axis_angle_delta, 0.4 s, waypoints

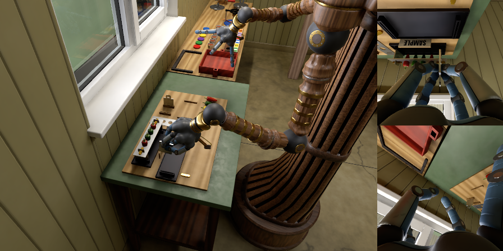R 610 -221 253, 55 2 -83, 1 100 3, 16, tips 0 -18 179, 146 0 157, 0 18 179, -146 0 157. L 557 522 164, 66 10 -75, -63 62 -47, 5, tips 0 12 178, 12 -1 178, 1 -12 178, -12 1 177. Camera 186 1207 981, 28 -69 -67, -92 -39 2

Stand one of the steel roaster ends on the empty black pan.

right position: 0.0 0.0 0.0; gripper: 1.6; thumb: 0.0 0.0 0.0; index: 0.0 0.0 0.0; middle: 0.0 0.0 0.0; ring: 0.0 0.0 0.0
left position: -2.3 4.5 -4.8; rotation: 0.23 -0.94 0.26 1.0; gripper: 0.0; thumb: 0.0 -1.4 -0.9; index: -2.0 0.7 -1.3; middle: -0.4 1.9 -1.2; ring: 1.7 -0.5 -1.0
